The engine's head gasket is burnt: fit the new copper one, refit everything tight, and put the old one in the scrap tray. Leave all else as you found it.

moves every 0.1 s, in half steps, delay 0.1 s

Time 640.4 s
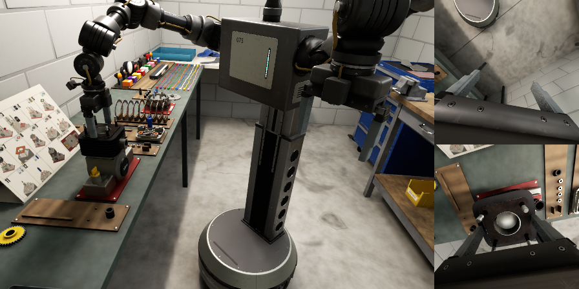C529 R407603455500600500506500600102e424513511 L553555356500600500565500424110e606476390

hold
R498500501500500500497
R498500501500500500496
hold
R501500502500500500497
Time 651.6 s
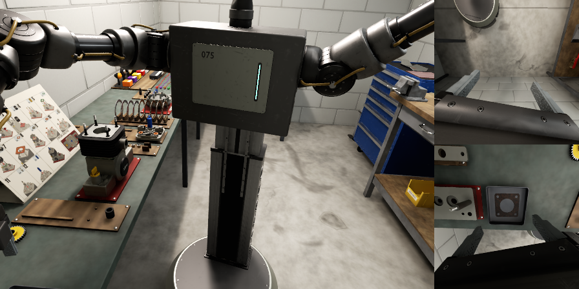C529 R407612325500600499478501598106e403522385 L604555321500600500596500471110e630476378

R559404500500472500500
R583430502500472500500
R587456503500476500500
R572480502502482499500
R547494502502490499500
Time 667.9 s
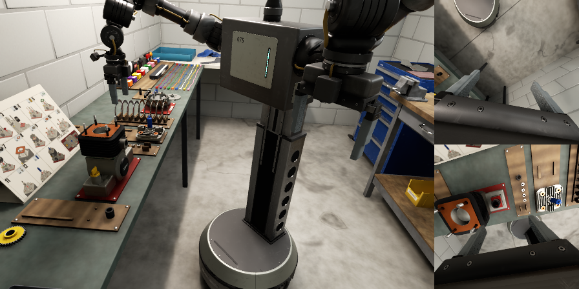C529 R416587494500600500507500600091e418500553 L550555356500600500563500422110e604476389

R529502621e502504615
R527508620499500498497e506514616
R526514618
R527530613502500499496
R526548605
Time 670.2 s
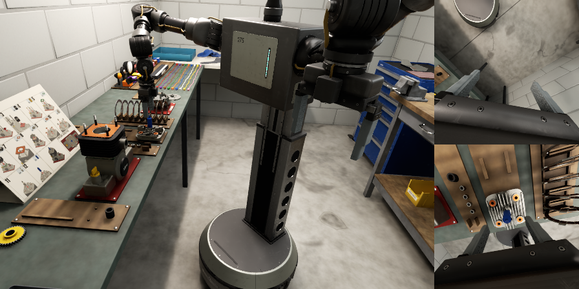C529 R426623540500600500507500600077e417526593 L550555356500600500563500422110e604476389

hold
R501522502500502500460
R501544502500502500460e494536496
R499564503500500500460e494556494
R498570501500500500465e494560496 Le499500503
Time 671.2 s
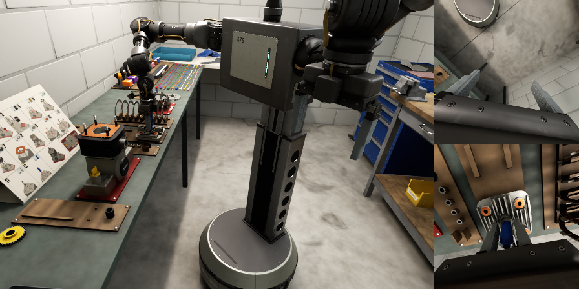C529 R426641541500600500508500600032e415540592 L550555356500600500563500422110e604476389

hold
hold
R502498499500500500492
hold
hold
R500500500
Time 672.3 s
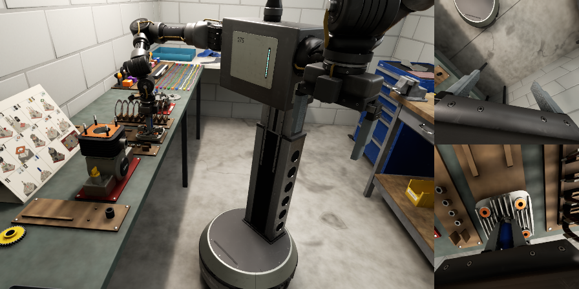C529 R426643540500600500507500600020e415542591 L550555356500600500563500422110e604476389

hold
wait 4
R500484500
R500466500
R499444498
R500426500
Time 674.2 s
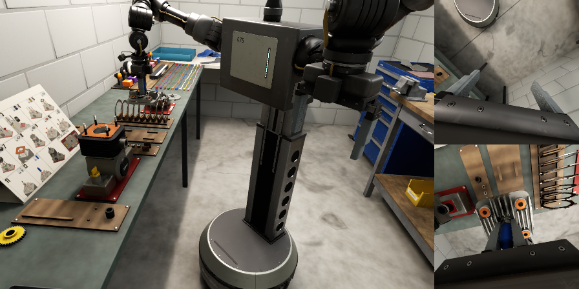C529 R424594530500600500507500600020e419511589 L550555357500600500563500422110e604476389

R479438416e502444423
R479450410e500458418
R480464406e501468411
R478474402e499478408
R478484400e500486403
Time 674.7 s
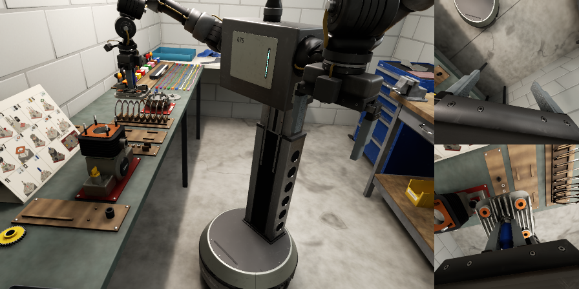C529 R419582508501600500507499600020e420498570 L550555356500600500563500422110e604476389

R476490401e504492402
R478494402e508496403
R478494400e512498401
R478496400e516502400
R476496401e521504398
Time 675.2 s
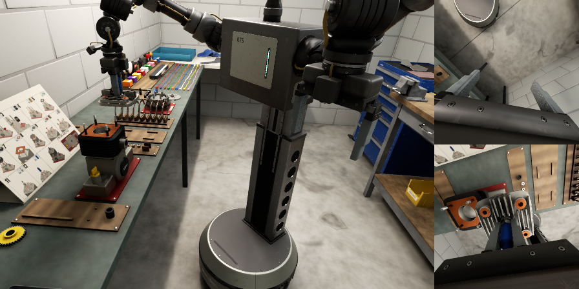C529 R413581481501600500507500600020e422496540 L550555356500600500563500422110e604476389

R477496402e526510399
R477496404e532512397
R480498412e536514404
R484502425
R490512451
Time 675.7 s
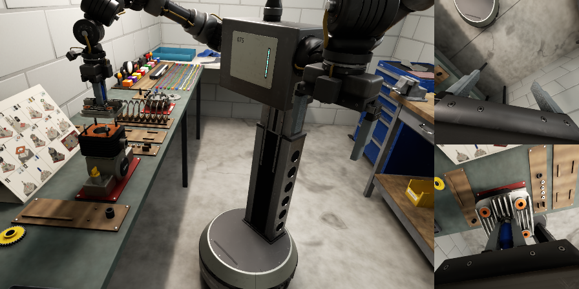C529 R408582460501600500507500600020e428499520 L550555356500600500563500422110e604476389

R494520475
R498516494
hold
R501496504
hold
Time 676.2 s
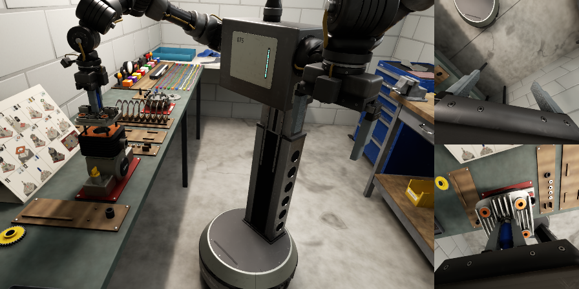C529 R407585455500600500507500600020e431503512 L550555356500600500563500422110e604476389

hold
hold
hold
R501494504
hold
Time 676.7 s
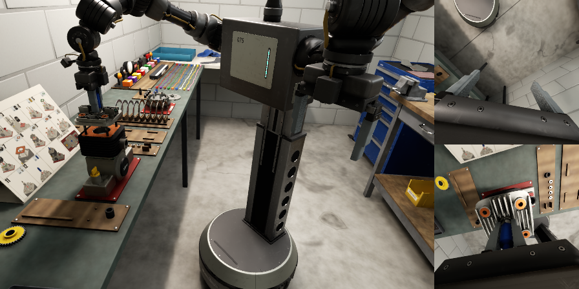C529 R407585454500600500507500600020e431503512 L550555356500600500563500422110e604476389

hold
hold
R502498499
R500502500
R500506500
R501508502
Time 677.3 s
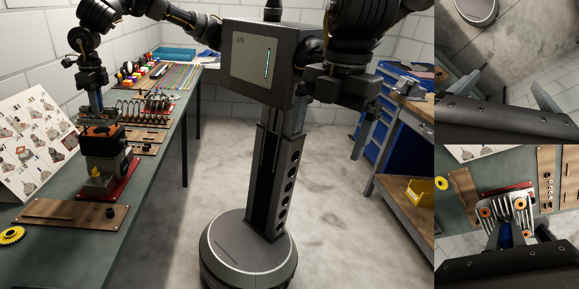C529 R407586455500600500507500600020e431503512 L550555356500600500563500422110e604476389

R503508501
R503508501
R502504499
hold
hold
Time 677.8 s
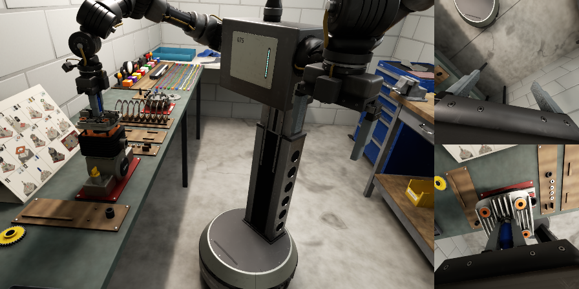C529 R407589455500600500507500600020e430505512 L550555356500600500563500422110e604476389

hold
R501502502
R501510502
R501514502
R501512502
R501506502
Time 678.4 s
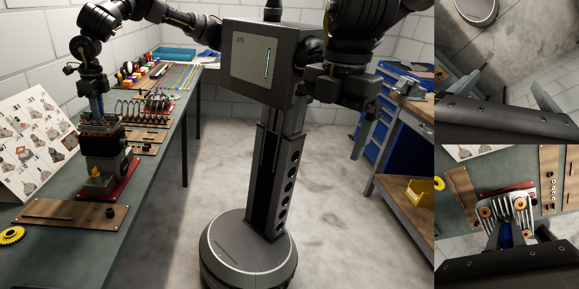C529 R407592455500600500507500600020e429506512 L550555356500600500563500422110e604476389

R503504501
R503502501
R503502501
R500504500
R500506500
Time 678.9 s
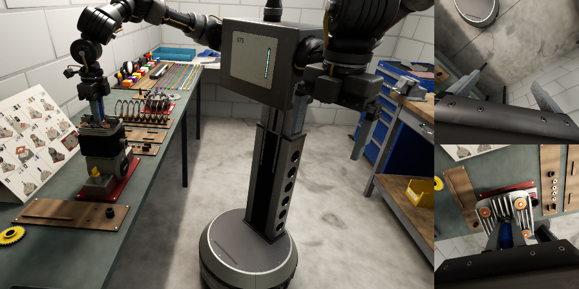C529 R407594455500600500507500600020e428508512 L550555356500600500563500422110e604476389

R502506499
R503504501
R503502501
R503500501
R502498499
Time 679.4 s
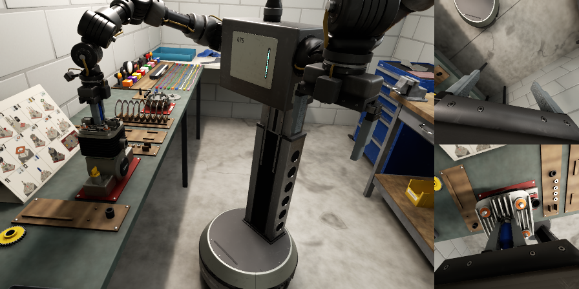C529 R407596455500600500507500600020e428509511 L550555356500600500563500422110e604476389

R503498501
hold
hold
hold
R500502500500502500512
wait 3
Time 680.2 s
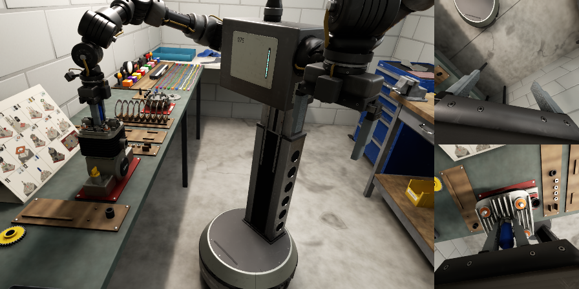C529 R407596455500600500508500600032e428510511 L550555356500600500563500422110e604476389

R500492500
R501476502
R501450502
R501424502
R499404504
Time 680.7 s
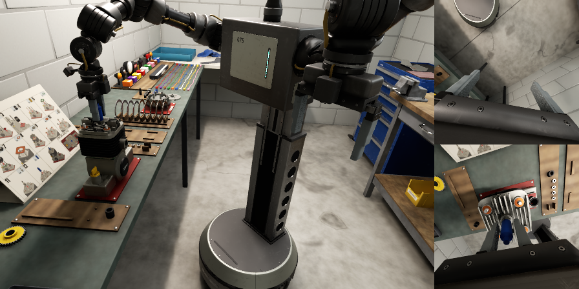C529 R407590455500600500508500600032e429507512 L550555356500600500563500422110e604476389

R499396511
R495416537
R491456576e482454580
R487490609
R485502623
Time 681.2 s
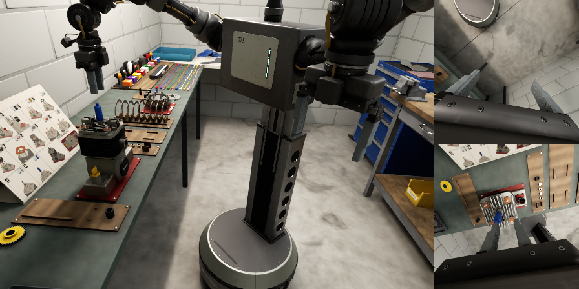C529 R406572464500600500508500600032e431494519 L551556356500600500563500422110e604476389

R485500623500498500497
R489500621
R491504614
R489516615
R489536607
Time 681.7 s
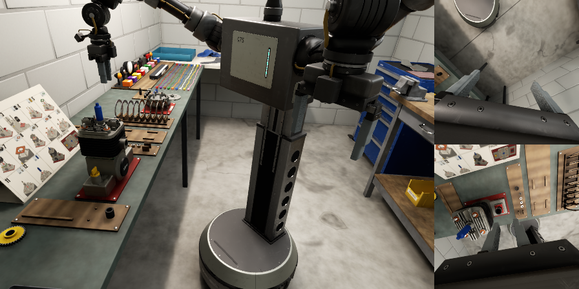C529 R403573494499600500507500600029e422492550 L550555356500600500563500422110e604476389

R489562596e484536585
R491588570e481546559
R495604542500500500497e479554532
R499612517e476562510
R502616506500500500500
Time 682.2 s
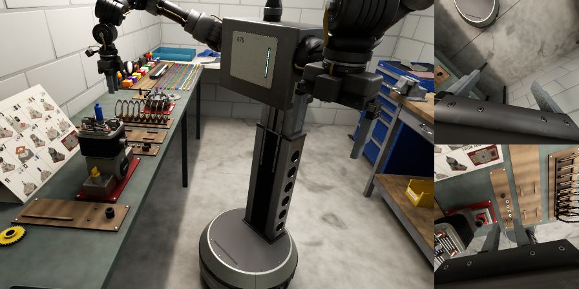C529 R400592512500600500507500600028e418501568 L550555357500600500563500422110e604476389

R500618500
R498618501e474590492
R498620501e477592488
R501620502
R500614500500500500497
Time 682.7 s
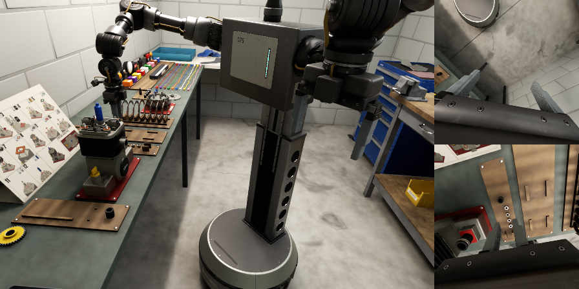C529 R400621513500600500507500600026e411521566 L550555357500600500563500422110e604476389

R502610499e490582489
R500596500e492576490
R501574502
R500546500
hold
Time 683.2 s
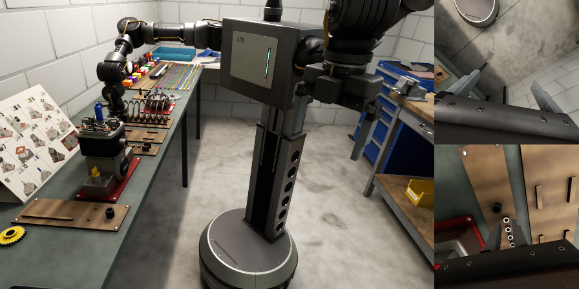C529 R400645513501600501507499600023e410539562 L550555356500600500563500422110e604476389

hold
R500498500
hold
hold
hold
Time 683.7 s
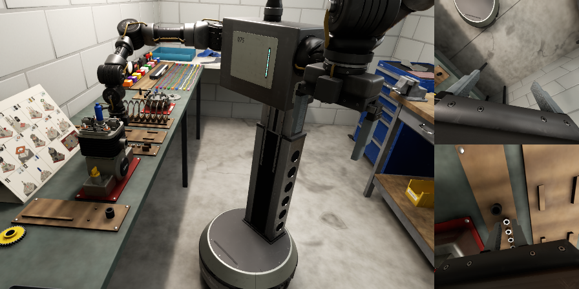C529 R400646513500600500507500600023e410541561 L550555356500600500563500422110e604476389

R500500500
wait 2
R500514500
R500526500
R500528500
R499522498
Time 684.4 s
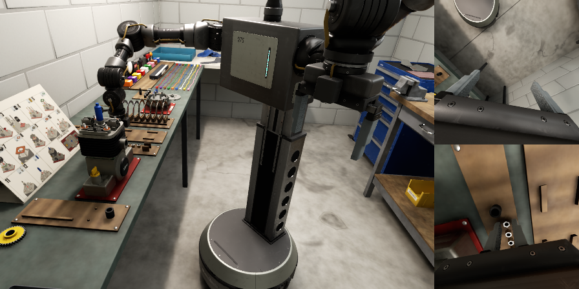C529 R400649512500600500507500600023e410542561 L550555356500600500563500422110e604476389

R500512500
hold
R500500500
R500500500498500501477
hold
hold
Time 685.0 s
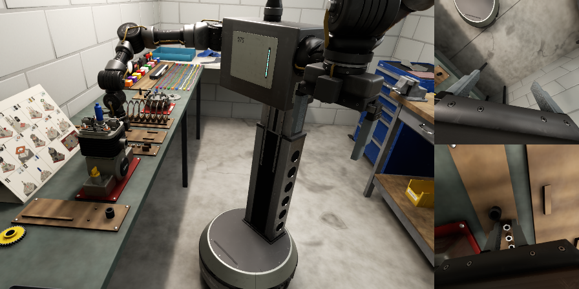C529 R400652512500600500507500600023e410544560 L550555356500600500563500422110e604476389

hold
hold
hold
R500480500
R500458500
R500428500
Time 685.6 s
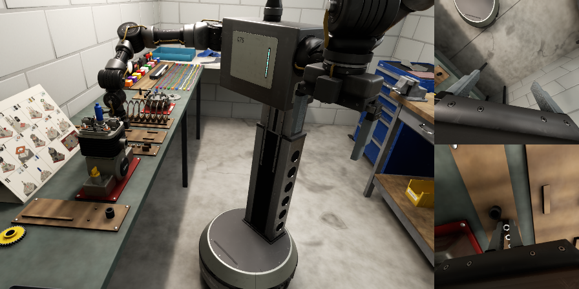C529 R400649512500600500507500600012e410544561 L550555356500600500563500422110e604476389

R501408502
R500390500502492499500e503428516
R502384499502478499500e506424513
R502380499502458499500e509420516
R500378500500440500500e513424515
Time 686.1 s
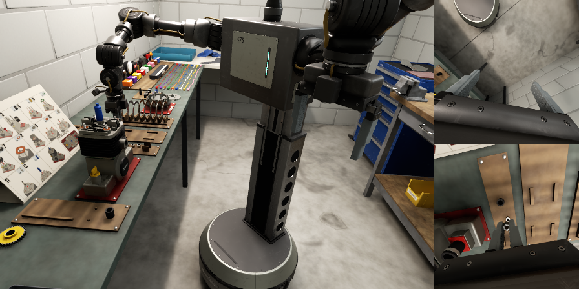C529 R400622512500600500493500600012e411526566 L550555356500600500563500422110e604476389

R500378500500430500500e516424511
R500380500500428500500e519426513
R501382497502430499500e520428504
R501382489502428499500e527416491
R499386471502428499500e531412471
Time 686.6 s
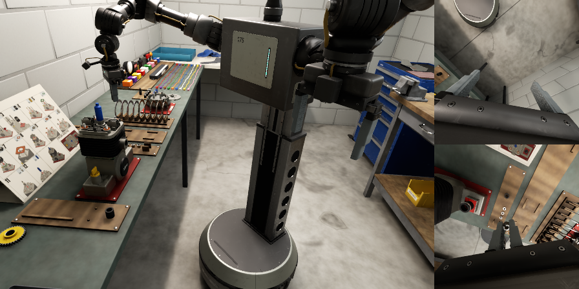C529 R400595512500600500442500582012e414511569 L550555357500600500563500422110e604476389

R496398449500428500500e531418448
R495420422500428500500
R495446401500428500500
R494472384500428500500
R492490380500428500500
